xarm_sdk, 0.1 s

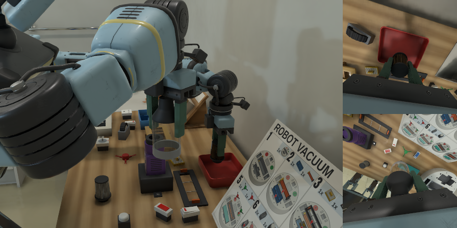R 494 -175 1080, 1 0 -100, 73 -69 1, 57. L 668 115 873, 0 0 -100, 13 -99 0, 38. Base. Camera 464 -790 1351, 6 93 -37, 100 -6 0
right.set_servo_cartesian([493.8, -174.8, 1079.9, 179.5, -0.3, 46.5])
right.set_gripper_position(443)
left.set_servo_cartesian([668.2, 114.9, 873.0, -180.0, 0.2, 7.5])
left.set_gripper_position(292)
base.move(0.0, 0.0, 0.0)

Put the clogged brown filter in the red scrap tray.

right.set_servo_cartesian([493.7, -174.8, 1080.1, 179.5, -0.3, 46.5])
right.set_gripper_position(368)
left.set_servo_cartesian([668.0, 115.0, 872.5, -180.1, -0.1, 7.5])
left.set_gripper_position(0)
